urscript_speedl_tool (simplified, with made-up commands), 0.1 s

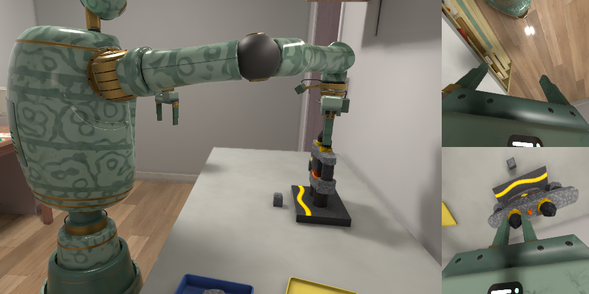R 295 198 830, 0 100 0, 27 0 96, 25. L -219 238 1285, 0 100 0, -67 0 74, 110. Base. Camera 422, 1 26 96, 100 -2 0

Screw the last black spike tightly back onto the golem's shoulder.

right: speedl(in_tool([0.000, 0.000, 0.000, 0.01, -0.01, 1.94]), a=5)
right: rq_move(211)
left: speedl(in_tool([0.000, 0.000, 0.000, 0.00, 0.00, 0.00]), a=5)
left: rq_move(0)
set_base([0.000, 0.000, 0.00])
